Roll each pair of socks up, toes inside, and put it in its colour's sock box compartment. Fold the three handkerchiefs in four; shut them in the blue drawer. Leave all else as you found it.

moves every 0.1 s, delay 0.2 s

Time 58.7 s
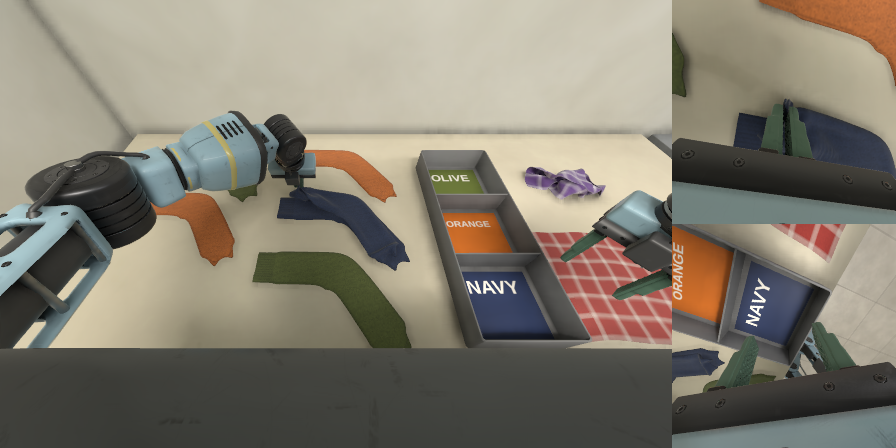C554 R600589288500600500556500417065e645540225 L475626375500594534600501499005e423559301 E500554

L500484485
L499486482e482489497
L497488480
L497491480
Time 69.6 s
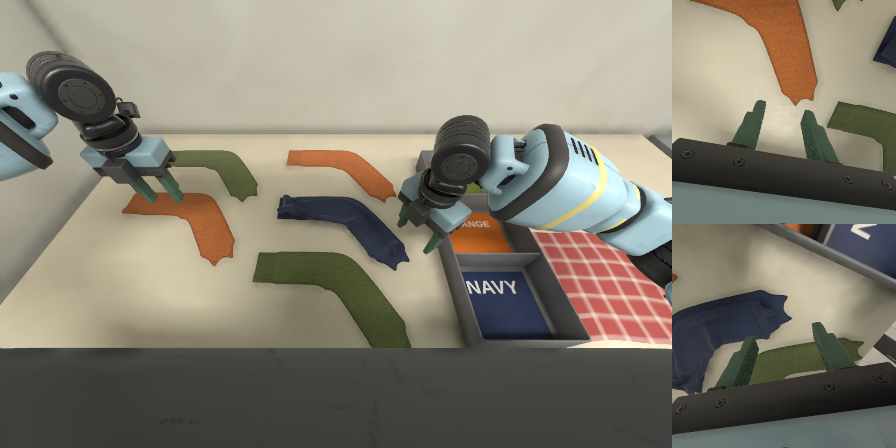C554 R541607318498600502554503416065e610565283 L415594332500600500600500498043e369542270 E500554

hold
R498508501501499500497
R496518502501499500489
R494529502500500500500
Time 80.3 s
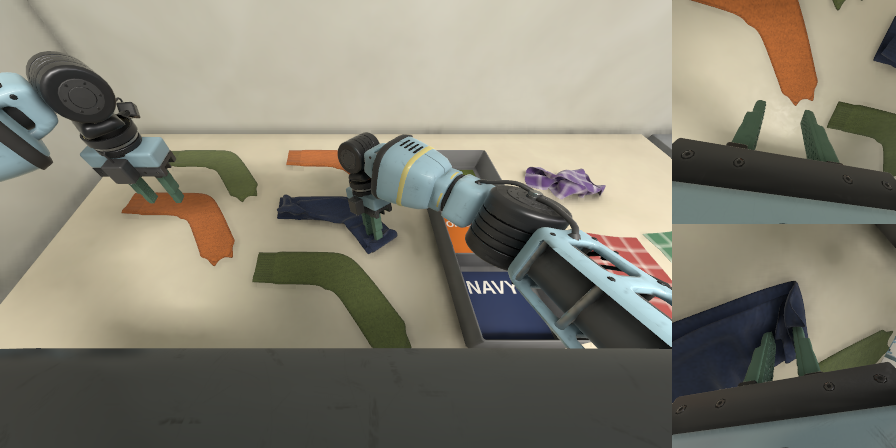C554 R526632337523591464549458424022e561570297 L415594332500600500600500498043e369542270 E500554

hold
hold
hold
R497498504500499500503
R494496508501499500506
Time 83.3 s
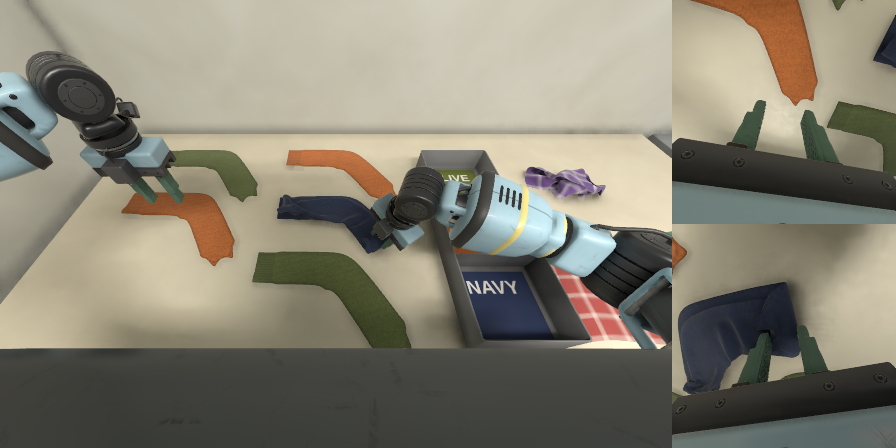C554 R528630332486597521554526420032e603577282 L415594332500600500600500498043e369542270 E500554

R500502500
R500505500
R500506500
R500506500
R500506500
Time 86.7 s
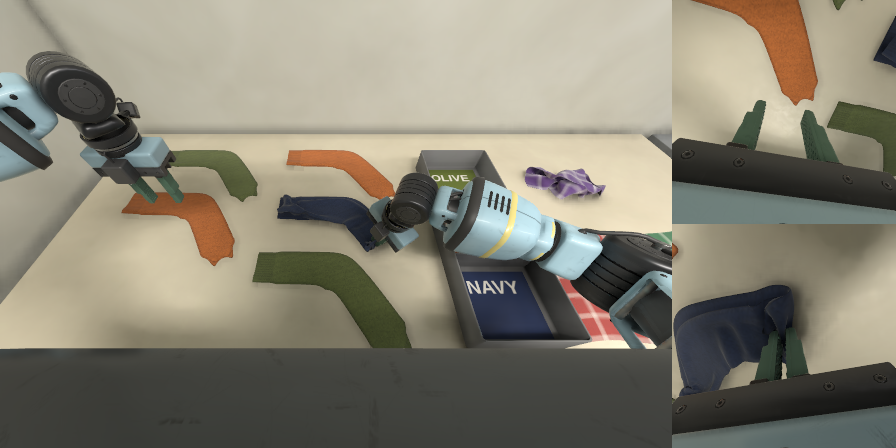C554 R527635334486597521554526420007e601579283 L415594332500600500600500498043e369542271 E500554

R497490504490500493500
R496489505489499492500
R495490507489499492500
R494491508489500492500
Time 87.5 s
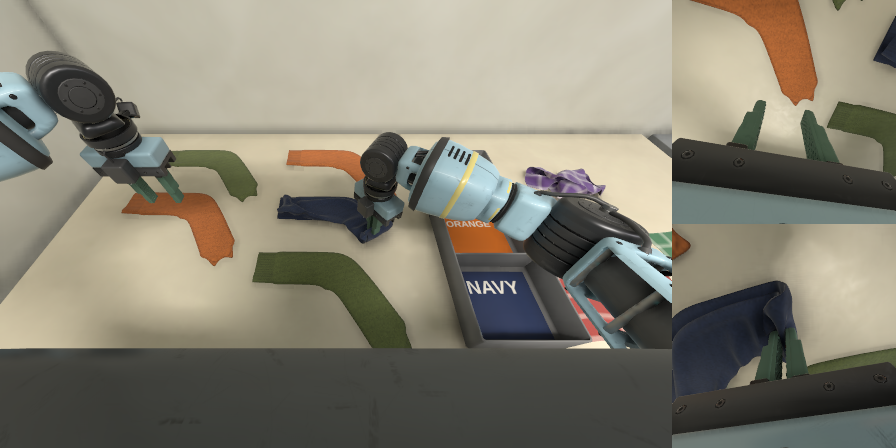C554 R524627338505600492556490418007e580571295 L415594332500600500600500498043e369542270 E500554

R500499501
R501500500500500500500
hold
hold
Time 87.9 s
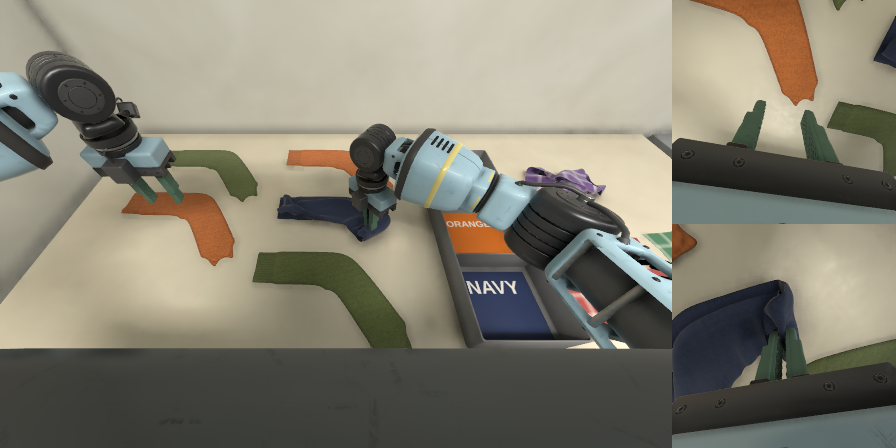C554 R523627340508599488556486418007e577571296 L415594332500600500600500498043e369542270 E500554

hold
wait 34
R498500503498500497500
R496501506496500494500
R494503508493499491500
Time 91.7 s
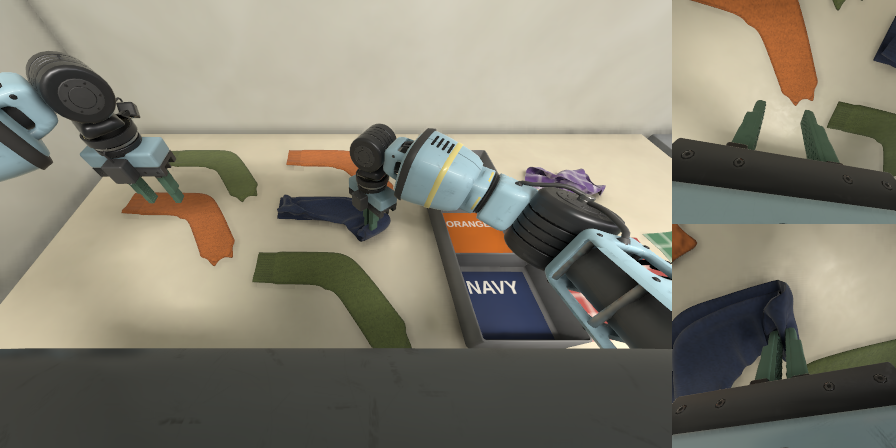C554 R523627340508599488556485418007e575570296 L415594332500600500600500498043e369542270 E500554

R494506508491498488500
R493508508492498488500
R494509507494499490500
R497509505495499493500
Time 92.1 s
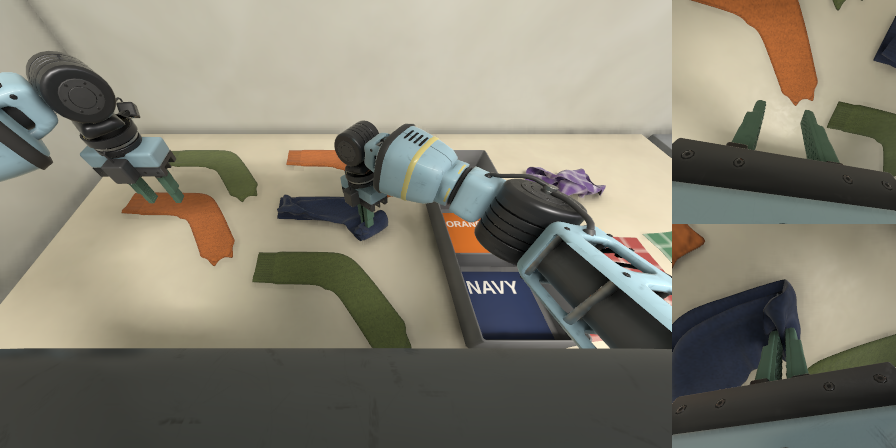C554 R520628343523595477554468422007e556567298 L415594332499600500600501498043e369542270 E500554

R499508503496499495500
hold
hold
hold
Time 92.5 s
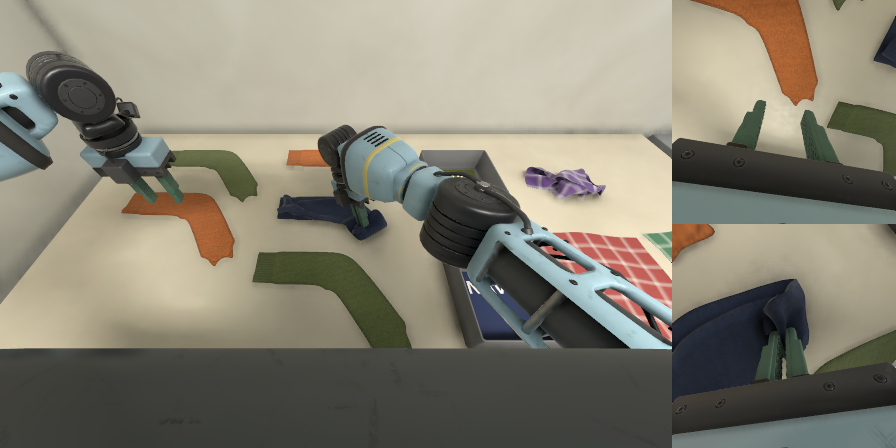C554 R519632345531590471551458425006e540566296 L415594332499600500600501498043e369542270 E500554

hold
hold
R498500502500500500505
R498499503500500499516
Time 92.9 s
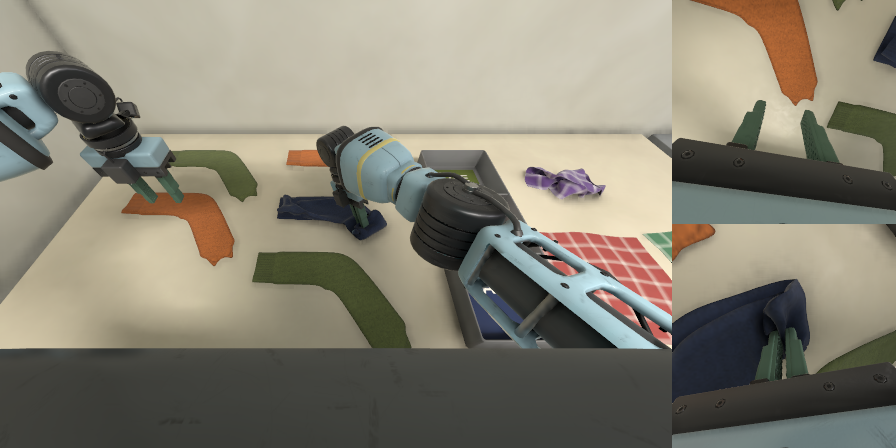C554 R519632345532590471551458425006e539565295 L415594332500600500600500498043e369542270 E500554

R498498502501500499500
R499498501
R501499501
hold
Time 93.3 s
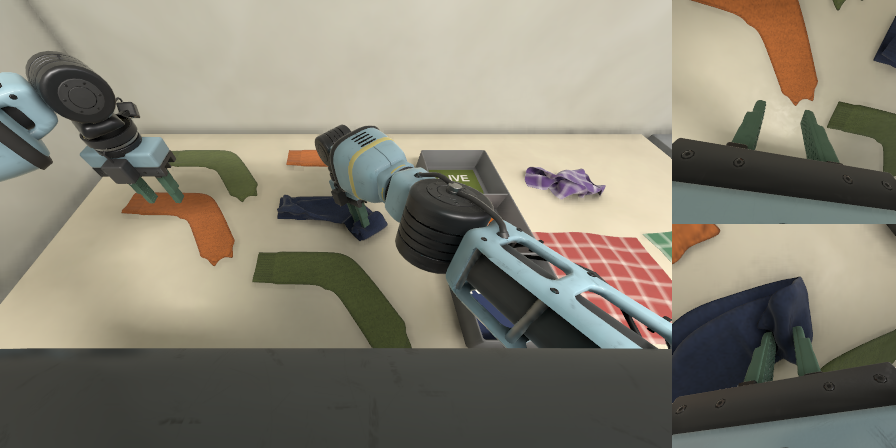C554 R519631346532590471551458425022e534564294 L415594332500600500600500499043e369542270 E500554

hold
hold
hold
hold
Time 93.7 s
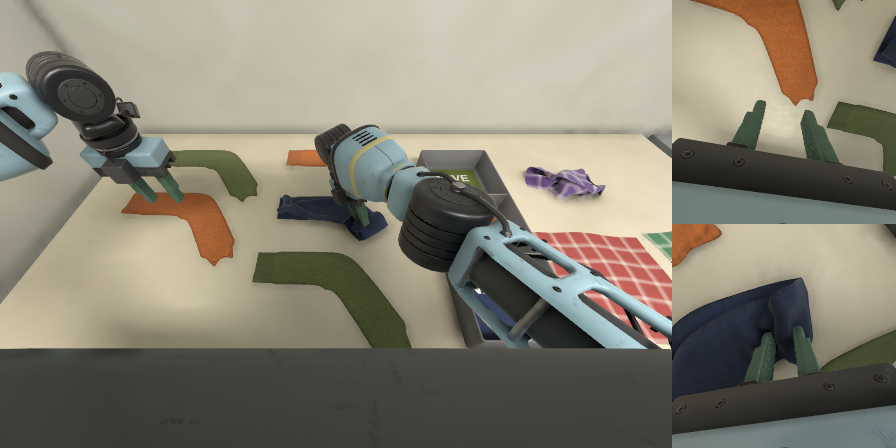C554 R519631346532590471551458425022e534564294 L415594332500600500600500498043e369542270 E500554

R496498505502500501503
R493495509505499502506
R493493509506499503500
R498493505506500504500
R499491502506500505500
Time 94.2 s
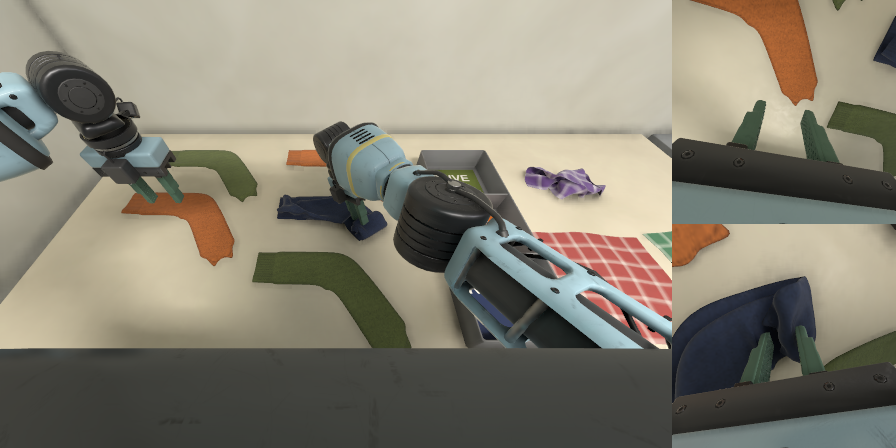C554 R517629348531592476552462423028e537563296 L415594332500600500600500498043e369542270 E500554

R500490501506500505503
R500487499507500507500e541498507
R502483497508501510500
R505484494509501511500
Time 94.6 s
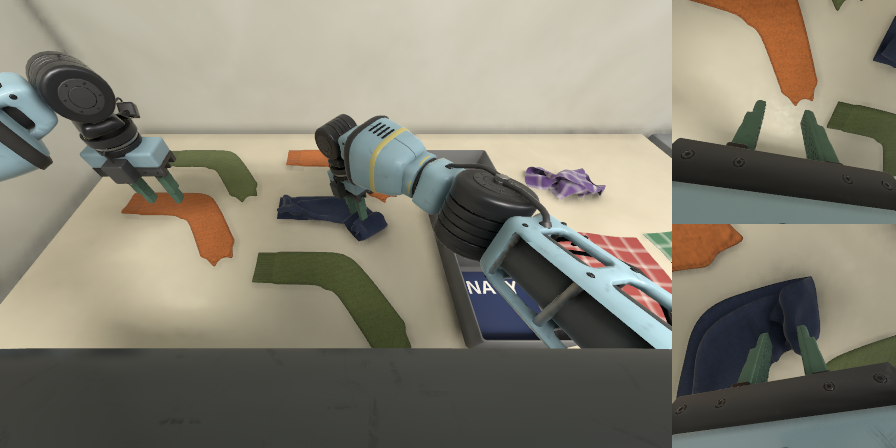C554 R516626349525596485554473420032e554564299 L415594332500600500600500498043e369542270 E500554

R506487493510501512500
R507492490510500512500
R508495488509500511500
R509498486508500510500
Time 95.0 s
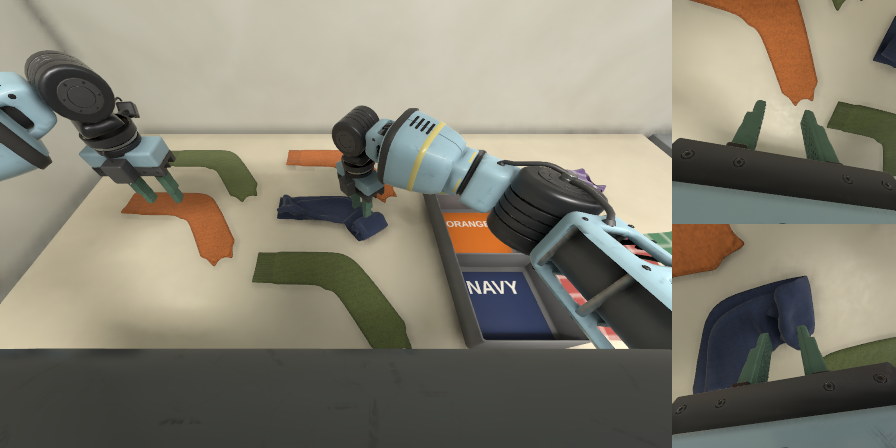C554 R518619347509600499556495417032e576565298 L415594332500600500600500498043e368542270 E500554

R510498485509500510500
R509498485508500509500
R508498488505500507500
R505500493503500504500
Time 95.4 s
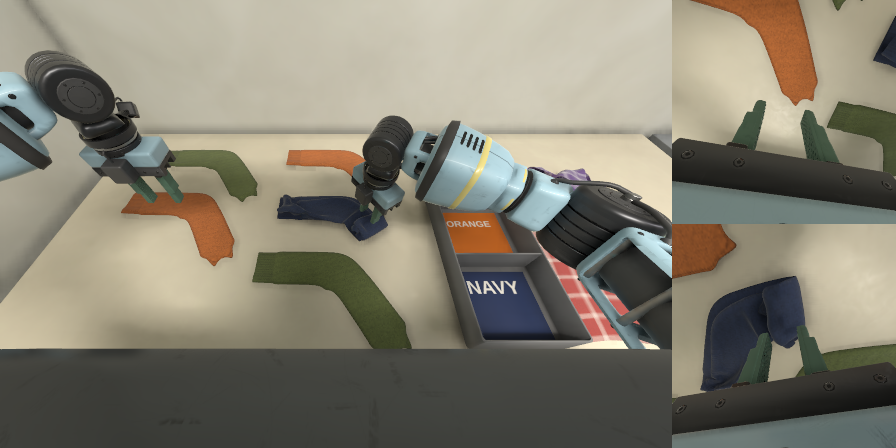C554 R522618341494599513556515418032e592569291 L415594332500600500600500498043e369542270 E500554

R501501497501500502500
hold
hold
hold
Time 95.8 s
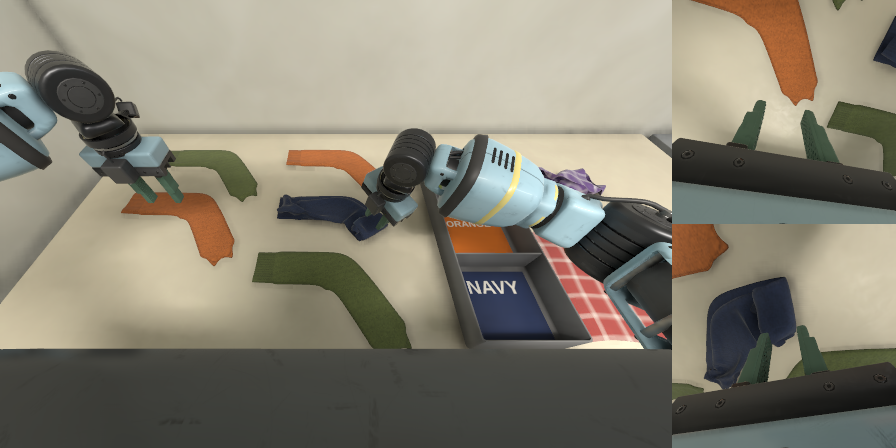C554 R524618338488598517555521419032e596570289 L415594332500600500600500499043e369542270 E500554

R501500499
R502500498 B502502500
R504500496 B504503500
R505500495 B506505500
R506500494 B507506500
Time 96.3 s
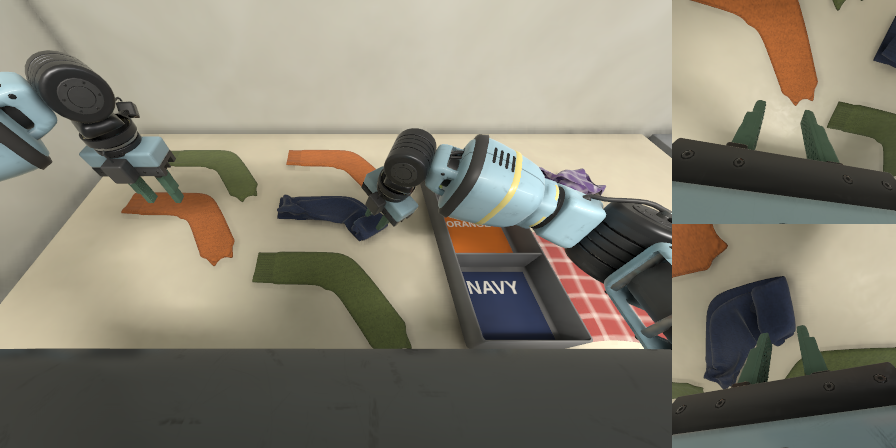C554 R524618337488598517555521419032e597570289 L415594332499600500600501499043e368542271 E500554

R507500492 B508508500
R508500490 B509509500
R509500490e512497494 B510509499
R509500489 B511510499
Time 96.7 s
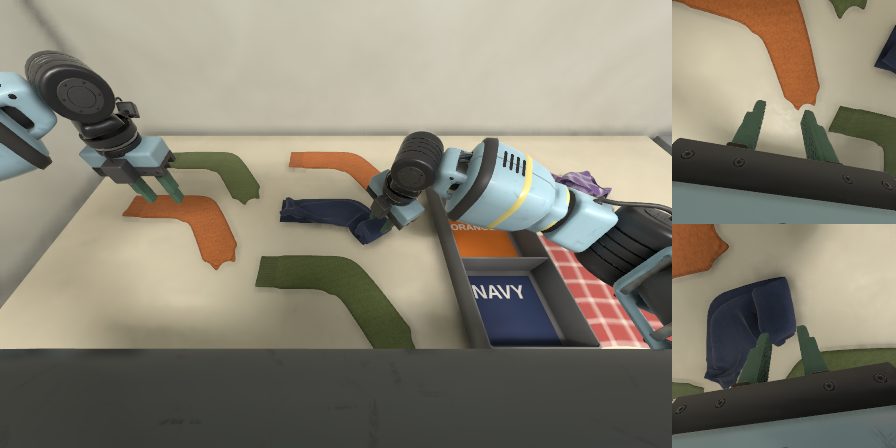C554 R527618334488598517555521419032e601571287 L415594332500600500600500498043e368542271 E500554

R510500489 B512510500
R510501488 B512510500
R510500489 B512510500
R510500489 B511510499
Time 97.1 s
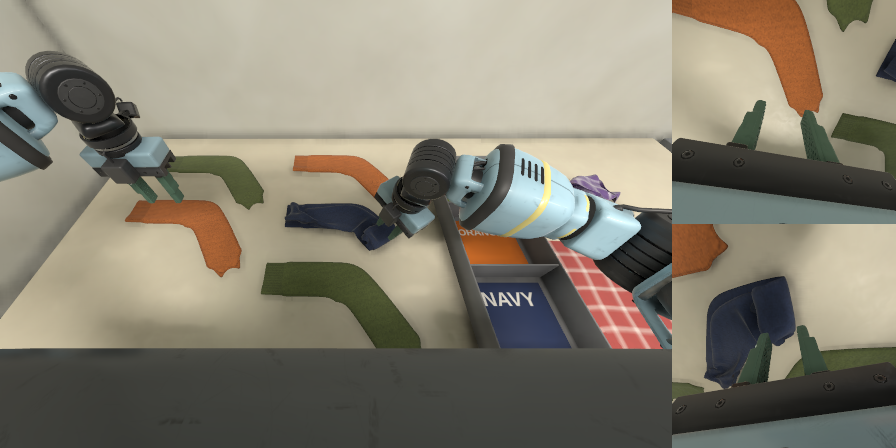C554 R531618329488598517555521419032e606570284 L415594332500600500600500498043e368542271 E500554

R509500489500499500500 B510510500
R508500490 B510509500
R507500491 B509507500
R507500493 B507506499
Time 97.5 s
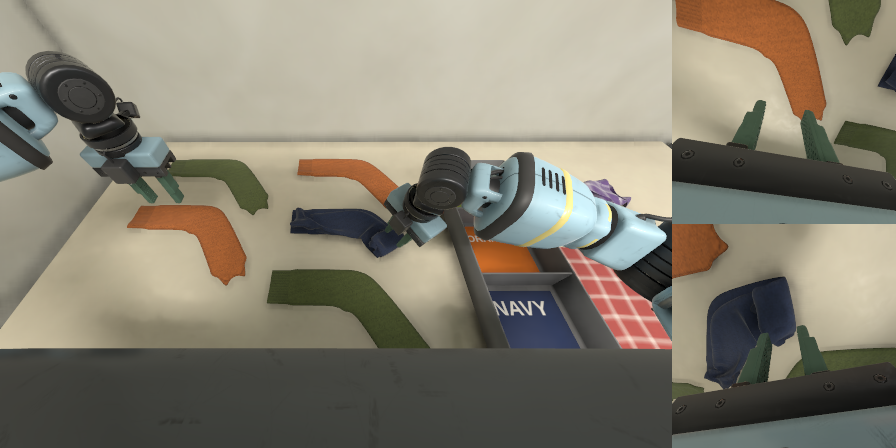C554 R535618324488598517555521419032e610570280 L415594332500600500600500498043e368542271 E500554

R506500495 B505505500
R503499496 B504504500
R501500497
hold
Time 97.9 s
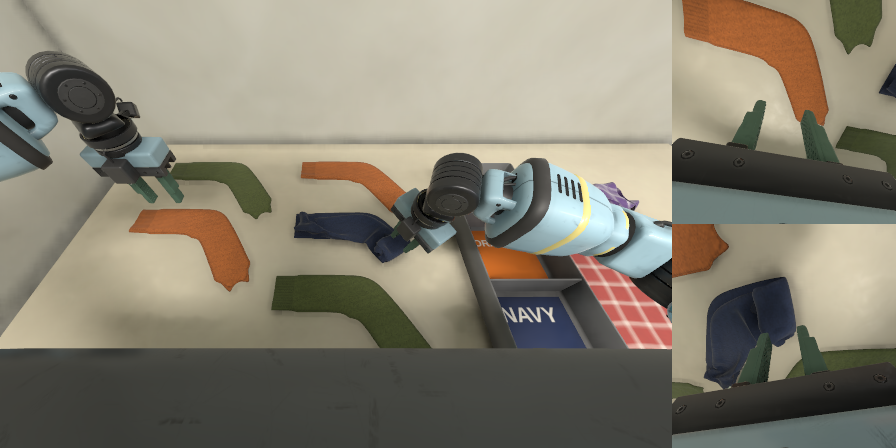C554 R537618322488598517555521419032e613570278 L415594332500600500600500498043e368542271 E500554

hold
hold
hold
hold
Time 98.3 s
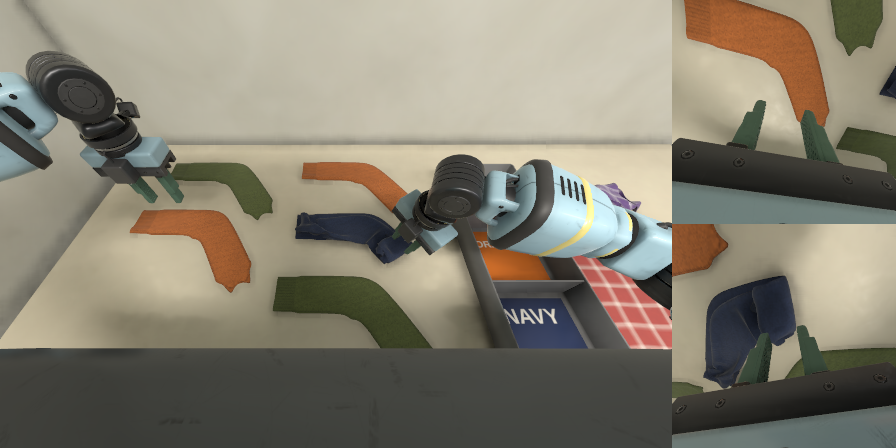C554 R538618321488598517555521419032e613570278 L415594332500600500600500498043e368542270 E500554

R499509503504501503503
R499517506508501505505
R499522506510501506500
R499519506510501507500
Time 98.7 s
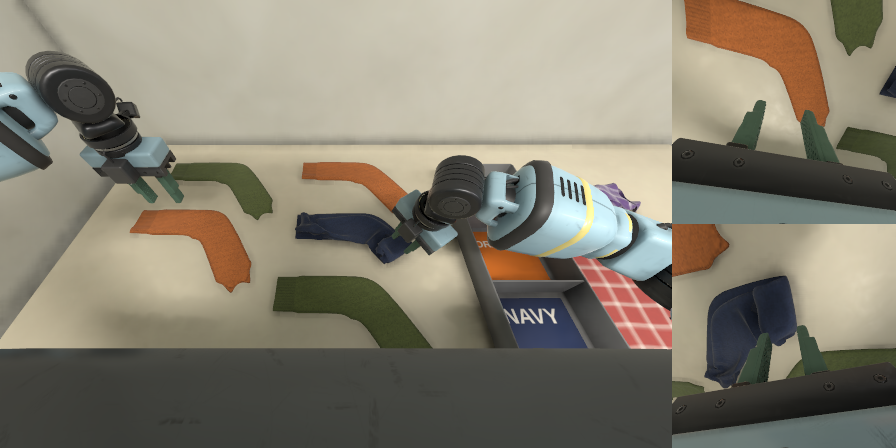C554 R538621322486597521554525420037e615572275 L415594332500600500600500498043e369542270 E500554

R499512504
hold
hold
hold
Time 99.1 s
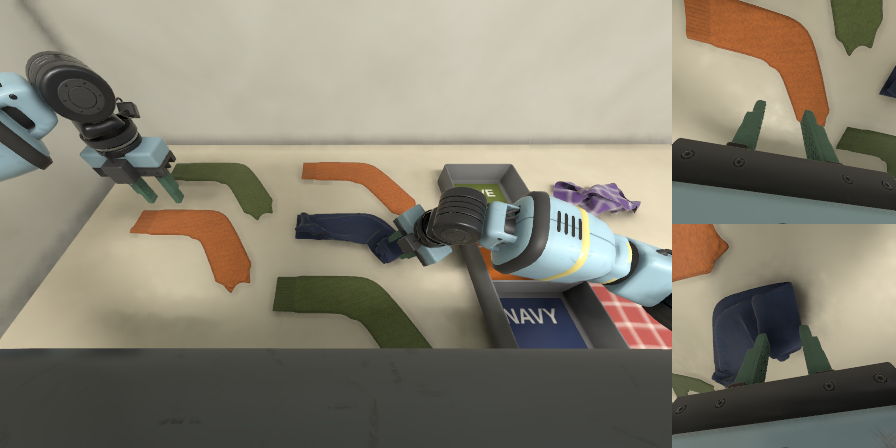C554 R537627324479593531551537423037e617576271 L415594332500600500600500498043e368542270 E500554

R500501500
R500504500
R500506500
R500506500
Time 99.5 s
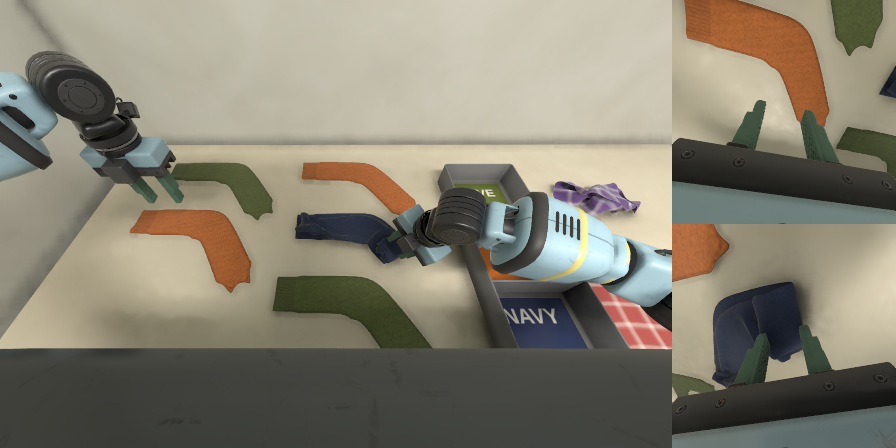C554 R537628324479593531551537423037e617576271 L415594332500600500600500499043e369542270 E500554

R500506500
R500506500
R500506500
R500506500
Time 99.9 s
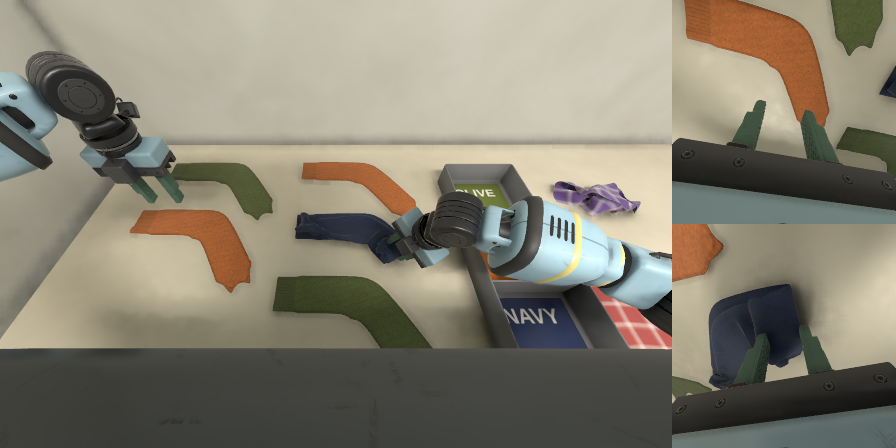C554 R537630324479593531551537423037e617577271 L415594332500600500600500498043e369542270 E500554

R500506500
R500505500
R500506500
R500506499
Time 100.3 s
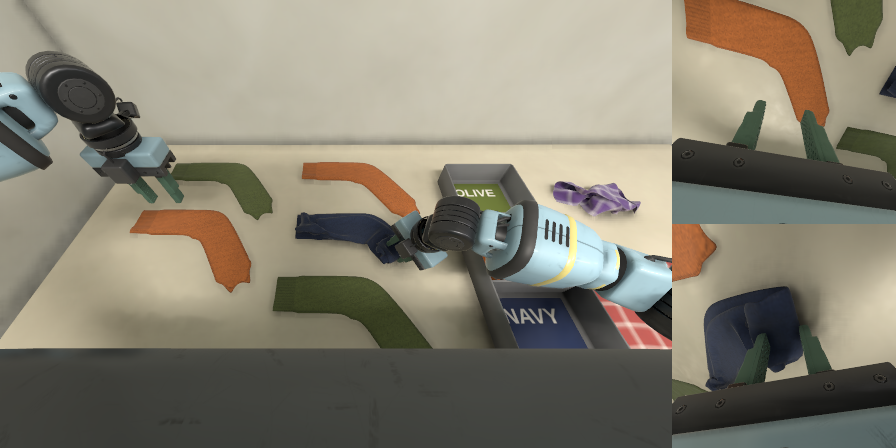C554 R537633324479593531551537423037e616578270 L415594332500600500600500498043e369542270 E500554

R500506499
R500500500
hold
hold
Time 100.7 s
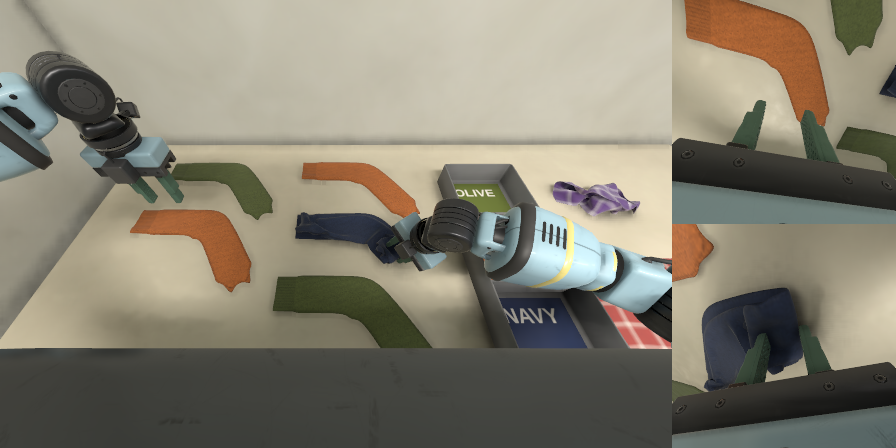C554 R537634325480593531551537423036e616579270 L415594332500600500600500498043e369542271 E500554

hold
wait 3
R500501500
R499502500501501500490
R499502501500501500490
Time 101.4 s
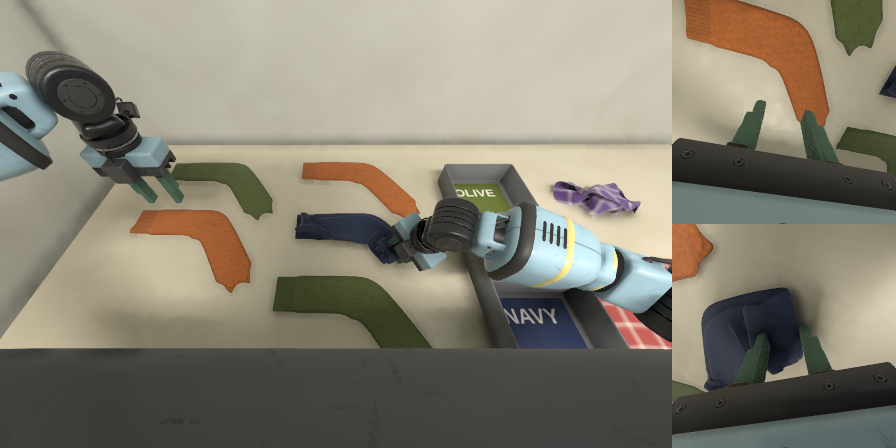C554 R537633325479593531551537423036e616579270 L415594332500600500600500498043e369542270 E500554

R498502502500500500490
R499500503500500500493
R499501502500500500490
R499501502500500500493
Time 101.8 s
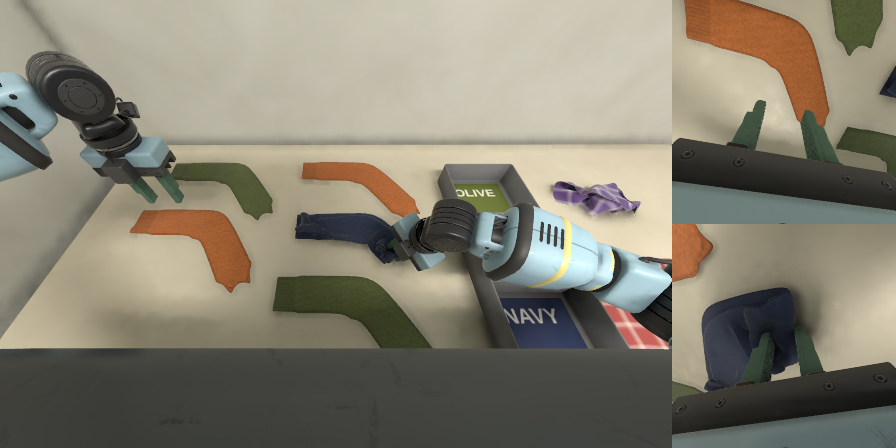C554 R537634325480593531551537422020e615579271 L415594332500600500600500498043e369542270 E500554

R498501502500500500492
R498501503500500500494
hold
hold
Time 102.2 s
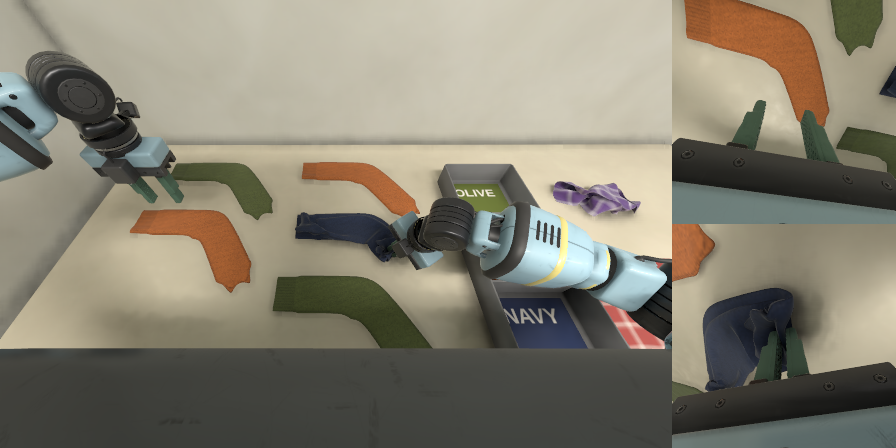C554 R536634326480593531551537422007e615579271 L415594332500600500600500498043e369542270 E500554

hold
R500502501
hold
hold
hold
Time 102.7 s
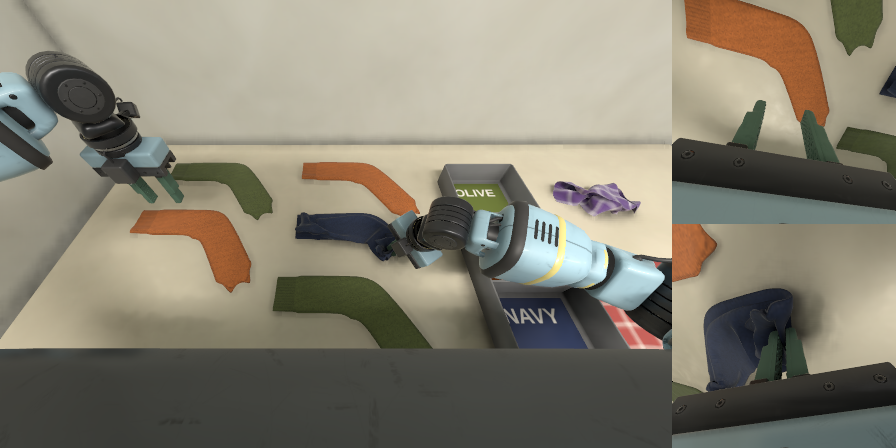C554 R536634326480593531551537422007e615579271 L415594332500600500600500498043e369542270 E500554

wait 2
R500498501498499498500
R499495501495499497500
R498492503492498495500
R497489504489498493500
R496488505489497492500
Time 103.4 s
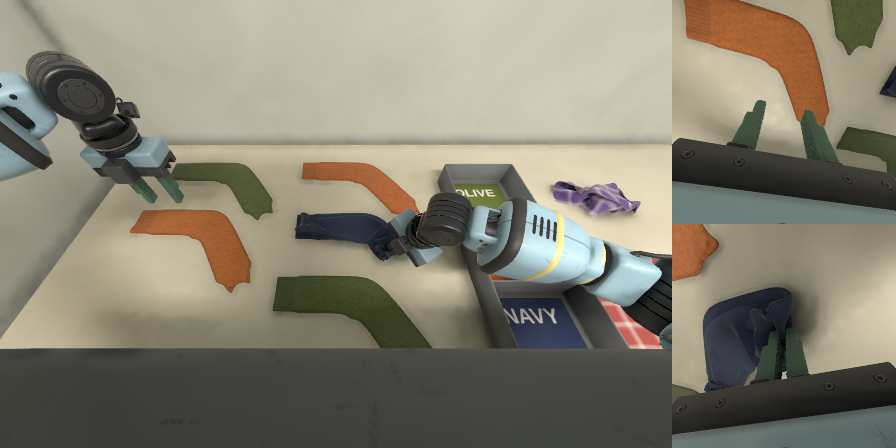C554 R536633327482595527553532421007e612578275 L415594332500600500600500498043e369542270 E500554

R496489505489496491500
R496490506490495491500
R495490507490494492500
R493491508490493492500
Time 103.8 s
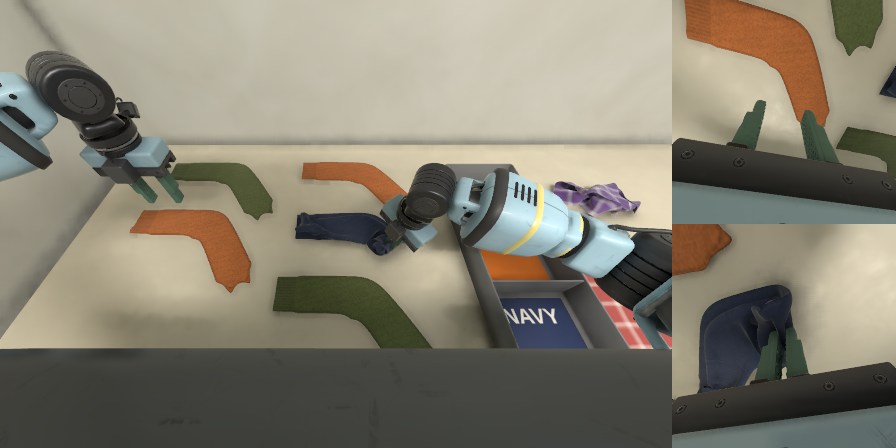C554 R535629329491599512558515420007e605575282 L415594332500600500600500498043e369542270 E500554

R493493509491494492500
R494495508493495494500
R496496506495496496500
R498498503
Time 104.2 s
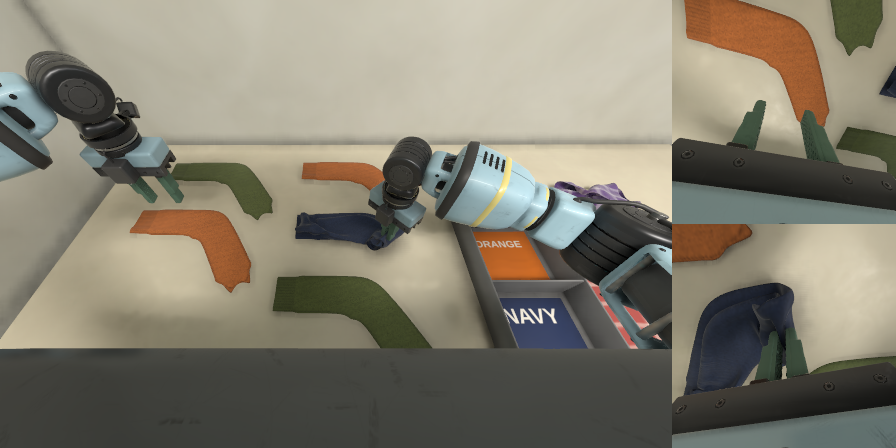C554 R532625332504600496567494426007e592571291 L415594332500600500600500498043e369542270 E500554

R499500500499500499500
hold
hold
R498500503499498498500
